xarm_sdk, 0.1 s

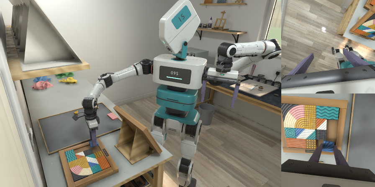R 559 -349 72, 0 0 -100, -62 -79 0, 46. L 340 281 382, 0 0 -100, 0 -100 0, 128. Base. Camera 1264 307 804, -82 -40 -41, -44 90 1
right.set_servo_cartesian([558.6, -348.9, 71.7, 179.9, 0.1, -38.3])
right.set_gripper_position(305)
left.set_servo_cartesian([339.7, 280.9, 382.2, -179.9, 0.0, 0.0])
left.set_gripper_position(850)
base.move(0.0, 0.0, 0.0)

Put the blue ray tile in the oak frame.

right.set_servo_cartesian([569.5, -326.8, 69.7, 180.4, 0.1, -34.8])
right.set_gripper_position(239)
left.set_servo_cartesian([339.6, 280.8, 382.2, -180.0, 0.0, 0.0])
